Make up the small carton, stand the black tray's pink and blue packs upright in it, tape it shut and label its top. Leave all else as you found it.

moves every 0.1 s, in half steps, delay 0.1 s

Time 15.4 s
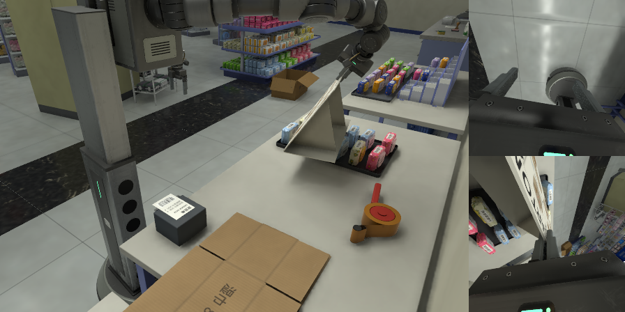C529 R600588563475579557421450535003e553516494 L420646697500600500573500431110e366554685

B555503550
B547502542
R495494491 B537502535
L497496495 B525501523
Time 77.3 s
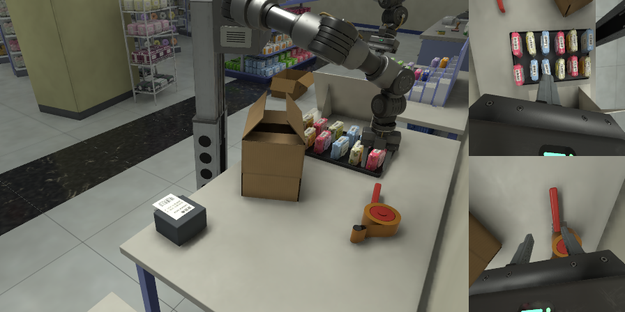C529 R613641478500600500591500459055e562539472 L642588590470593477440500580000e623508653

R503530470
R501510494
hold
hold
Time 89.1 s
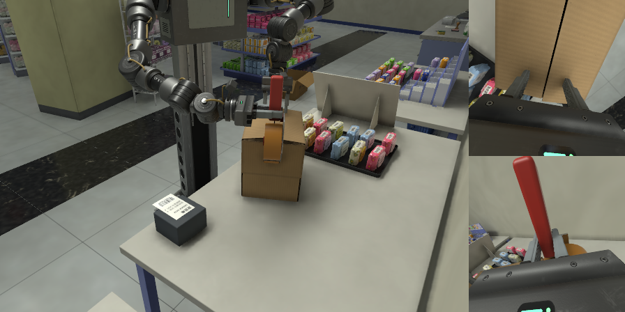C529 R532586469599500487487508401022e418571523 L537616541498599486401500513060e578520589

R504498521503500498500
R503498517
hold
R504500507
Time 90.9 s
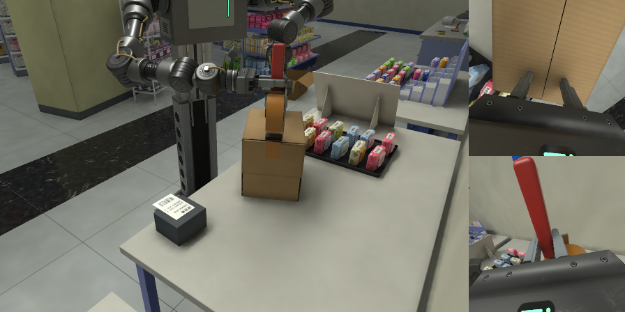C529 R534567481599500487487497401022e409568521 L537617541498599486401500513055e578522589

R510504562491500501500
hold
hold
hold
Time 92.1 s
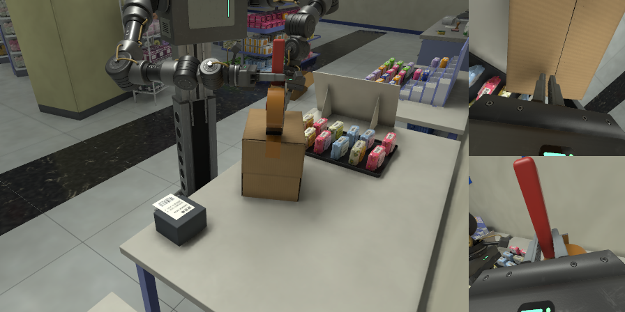C529 R535567492599500487487492401022e407572523 L544611538480598491403481513000e585521594

R499506498 L536498478509500530500
L537502480508500528500
L527516486504500518500
L515532493
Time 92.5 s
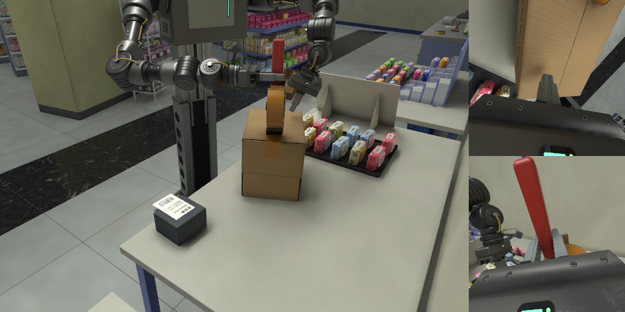C529 R535567492599499487487492401022e407572523 L551611534460592497409461512000e585524595

L502538499
R500506504498500501500 L500528500
R505508539489500502500 L500514500
R511508580480500503500
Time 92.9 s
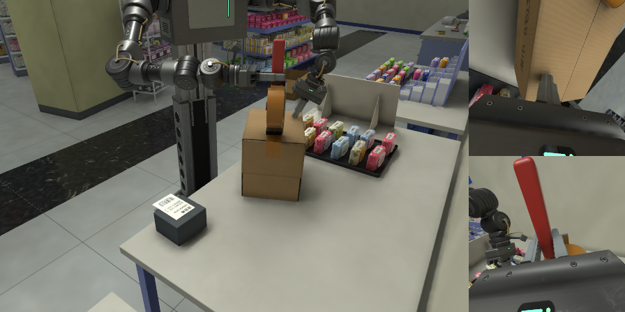C529 R535567492599499487487492401022e407572523 L553617533457590498410458512000e583529593

R517510604477500505500
R519512608477500505500
R518514606479500504500
R517514607479498504500e512532523
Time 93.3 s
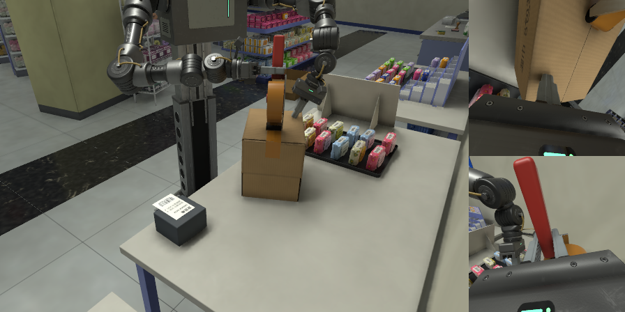C529 R538567510599499486486476404022e407577527 L553617533457590497410458512000e583529593

R515516605479498504500e516534526
R518518606479498504500e523540533
R518520606479500504500e528546542
R519524608479500504500e532550548
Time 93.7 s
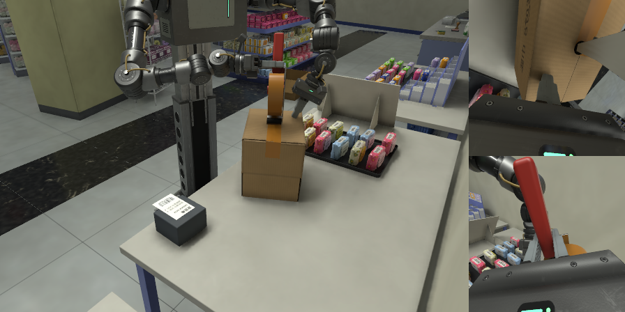C529 R541568534599499487488458410022e411585534 L553617533457590497410458512000e583529593

R518526609479500504500
R517526607480500503500
R517526607482500504500
R518526606482500504500
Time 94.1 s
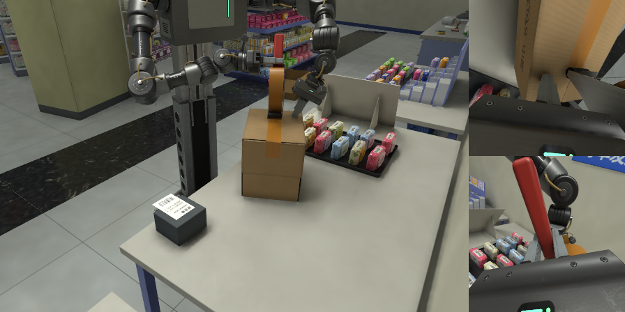C529 R544571555599499486488442419022e418596546 L553617533457590497410458512000e583529593

R519526608482500504500
R519524608482500504500e538548589
R516522603482500504500
R514522592483500503500
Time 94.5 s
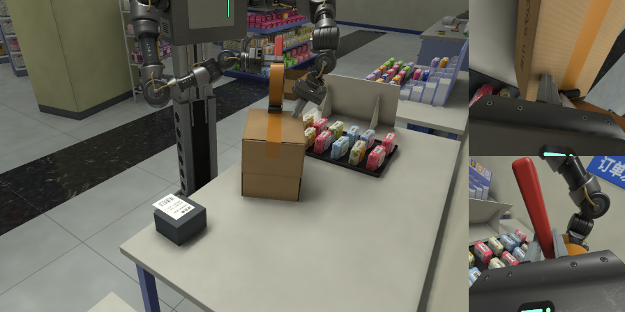C529 R546575573599499486489431428022e424604559 L553617533457590497410458512000e583529593

R512520577488500503500
R509516558494498501500
R505516527496498500500
R501522502
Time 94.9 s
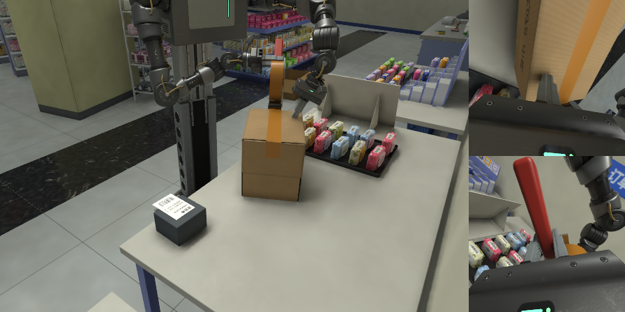C529 R548579589599500486491425435022e428610574 L553617533457590497410458512000e583529593

R498524482
R497524476
R497536480
R499550491 L501508502
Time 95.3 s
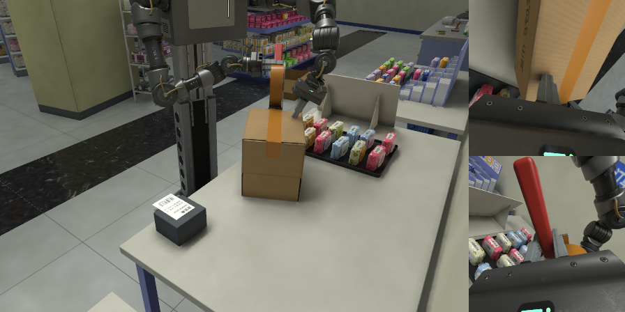C529 R548583588599500487491424435022e426610573 L553617533457590497410458512000e583529593

R500558496
R500554496496502500500
R498528485504502500500
R498496473513500499500e495492480
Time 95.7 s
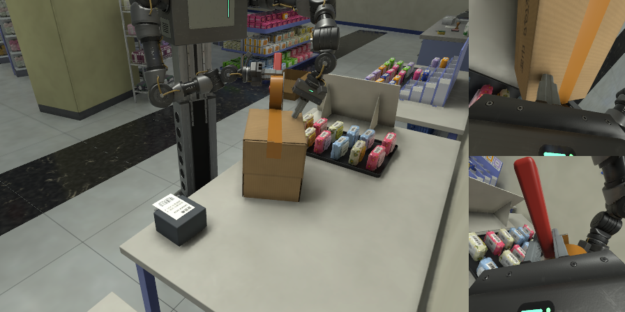C529 R548594587599499487491425435022e422610574 L553617533457590497410458512000e583529593

R497474464522500498500e497488469
R497472464522500498500e496490470
R497482476514500496500e498494482
R498490489503500498500
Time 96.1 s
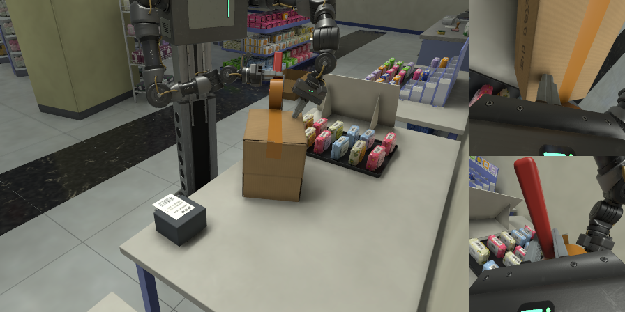C529 R548592582599500487490435424022e421609570 L553617533457590497410458512000e583529593

R501498497
hold
hold
R500490500506500499500
R501478502515500498500 L501502502
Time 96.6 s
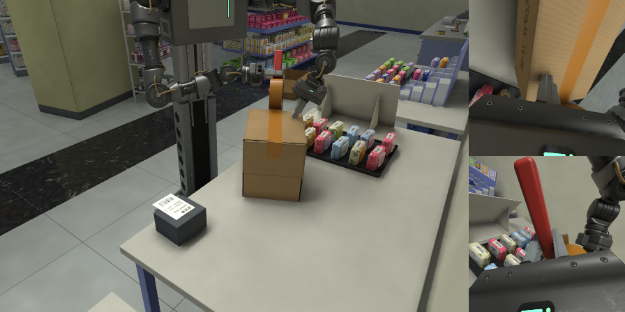C529 R547590580599500487489438422022e421609569 L553617533457590497410458512000e583529593

R502464508524500497500 L510476501e506474501
R503452512524500497500 L519446500
R501436513517500497500 L516432499
R498422508 L506442501
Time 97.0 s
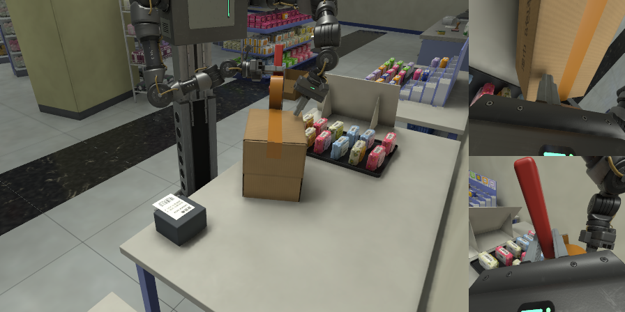C529 R548585581599500486488450414022e423609571 L555612533457590498410458512000e584525594

R499414503 L497466502
R499414498
R501416497e547484481 L500500500
R500422500
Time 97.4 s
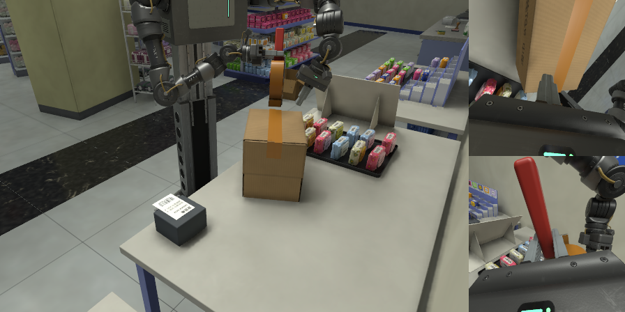C529 R548569582599500486488453412022e430607570 L556604533457590497410458512000e586520595

R501446502
R499476503
hold
hold
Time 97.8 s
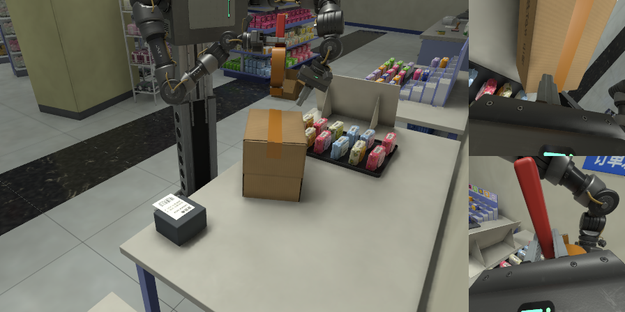C529 R548558582599500486488453412022e437605568 L556604533457590497410458512000e586520595

hold
hold
B501500500
B507500502
